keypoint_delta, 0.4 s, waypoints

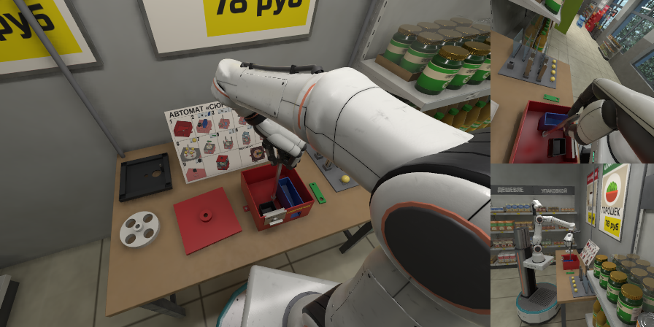R 110 490 419, 0 100 -1, 99 0 -12, 5, tips 21 48 176, 23 85 178, 9 62 96, -14 58 86, -31 57 78. Base. Camera 722, 0 77 64, 100 0 0

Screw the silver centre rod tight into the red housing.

R500499499507500493496500511t501502500i500495501m500499509r500499508l501498507 B500501500
